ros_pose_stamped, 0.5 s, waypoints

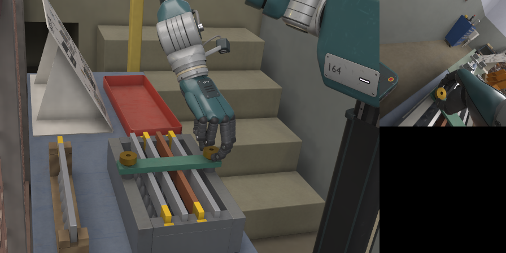R 421 -34 121, 1 0 -100, -7 100 0, 24, tips 15 28 124, 24 68 126, 6 67 125, -10 40 64, -21 39 58. Base. Camera 968 572 549, -57 -70 -43, -80 59 10
pose: {position: {x: 0.4211, y: -0.0338, z: 0.1212}, orientation: {x: -0.035, y: 0.999, z: 0.001, w: 0.003}}
gripper: {position: 0.0244}
thumb: {thumb_x: 0.0150, thumb_y: 0.0283, thumb_z: 0.1240}
index: {index_x: 0.0239, index_y: 0.0678, index_z: 0.1257}
middle: {middle_x: 0.0064, middle_y: 0.0675, middle_z: 0.1252}
ring: {ring_x: -0.0097, ring_y: 0.0403, ring_z: 0.0640}
little: {little_x: -0.0213, little_y: 0.0390, little_z: 0.0581}
base: {forward: 0.0000, left: 0.0000, turn_left: 0.000}

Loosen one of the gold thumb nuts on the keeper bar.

pose: {position: {x: 0.4204, y: -0.0353, z: 0.1205}, orientation: {x: -0.543, y: 0.840, z: -0.001, w: 0.002}}
gripper: {position: 0.0086}
thumb: {thumb_x: 0.0171, thumb_y: 0.0478, thumb_z: 0.1174}
index: {index_x: 0.0219, index_y: 0.0550, index_z: 0.1216}
middle: {middle_x: 0.0062, middle_y: 0.0564, middle_z: 0.1212}
ring: {ring_x: -0.0097, ring_y: 0.0402, ring_z: 0.0585}
little: {little_x: -0.0201, little_y: 0.0400, little_z: 0.0545}
